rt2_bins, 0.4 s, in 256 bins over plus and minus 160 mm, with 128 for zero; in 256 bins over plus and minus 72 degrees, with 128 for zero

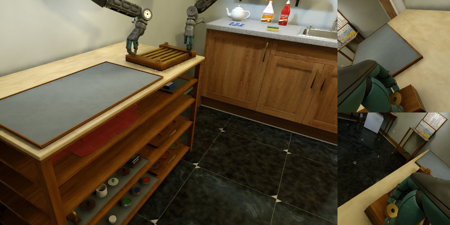R 88 -240 884, 1 -1 -100, -65 76 -1, 26, tips 15 26 124, 25 66 126, 7 68 126, -10 43 56. L 165 140 885, 0 0 -100, 43 -90 0, 27, tips 15 -25 125, 24 -66 125, 5 -67 126, -10 -43 56. Base. Camera -1090 826 1295, 68 -53 -50, -59 -80 5

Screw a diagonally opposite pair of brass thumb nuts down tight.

0 127 129 128 128 129 201 151 128 125 128 127 134 128 128 131 127 128 126 133 128 128 127 128 128 201 154 128 131 128 128 124 128 129 125 128 128 130 135 128 128 128
